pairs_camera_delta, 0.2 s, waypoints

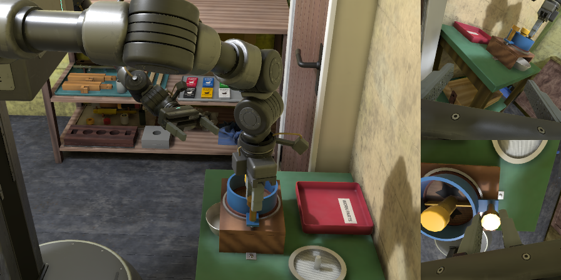R 89 122 1052, 0 85 53, 23 51 -83, 27. L -31 -19 1427, 63 48 -60, -74 15 -66, 110. Camera 793, 0 -85 -52

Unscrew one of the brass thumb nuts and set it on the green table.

R: position x=+0 y=+1 z=+0 rotation rx=+0.0 ry=-27.7 rz=-17.0 grip=-27 | L: position x=+0 y=+0 z=-1
